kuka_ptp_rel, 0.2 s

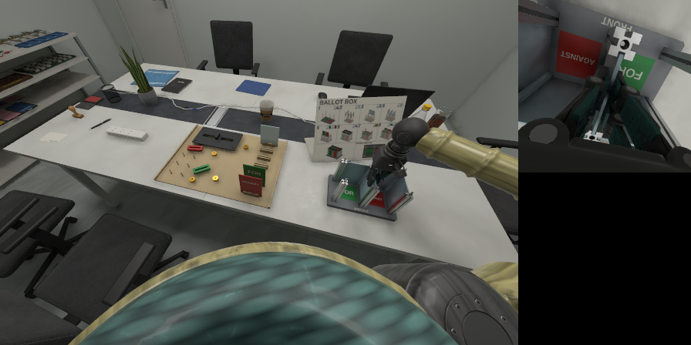R joints 102 104 72 129 -96 -87 57, 431 -559 127, 0 0 -100, 51 86 0, 3. Torso joints 617. Base. Head -15 51. Camera 124 -21 710, 61 -16 -78, -26 -97 0

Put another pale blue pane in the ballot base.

PTP_REL {A1 -0.16, A2 -0.07, A3 -0.34, A4 -0.05, A5 -0.26, A6 0.42, A7 0.04}
GRIP(0.0)
